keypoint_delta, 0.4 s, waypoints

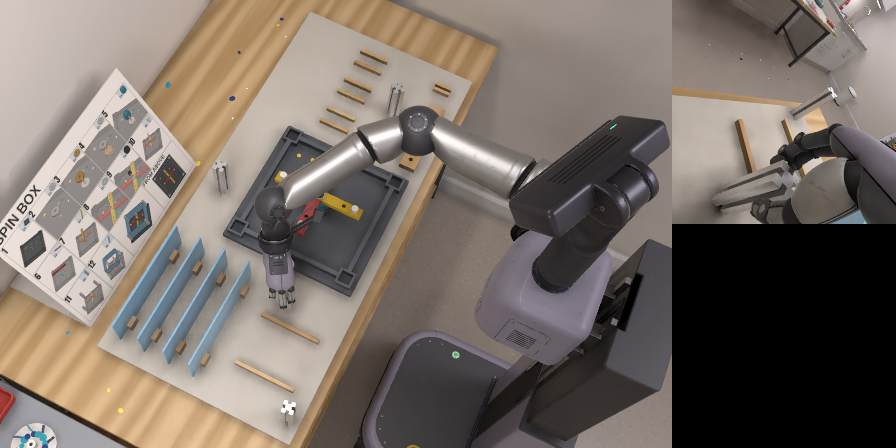R -8 1508 542, 0 100 0, 11 0 -99, 30, tips 13 18 105, 20 61 105, 6 61 105, -8 34 56. Base. Camera 1608, 6 91 41, 100 -6 0

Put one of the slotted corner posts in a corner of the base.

R500500500502500476497500524t500505500i500492500m500492500r500500500 B500500500
